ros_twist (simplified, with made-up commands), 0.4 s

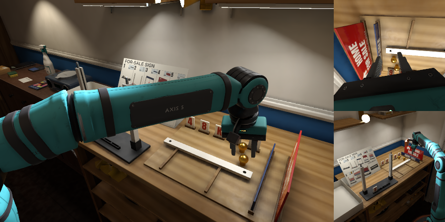R 685 -318 174, 17 -9 -98, -34 93 -14, 44. Base. Camera 202 -448 600, 64 57 -52, 65 -76 -4

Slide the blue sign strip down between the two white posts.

twist: {linear: {x: 0.172, y: -0.104, z: -0.068}, angular: {x: 0.32, y: -0.27, z: -0.41}}
gripper: {position: 0.044}
cmd_vel: {linear: {x: 0.000, y: 0.000}, angular: {z: 0.000}}
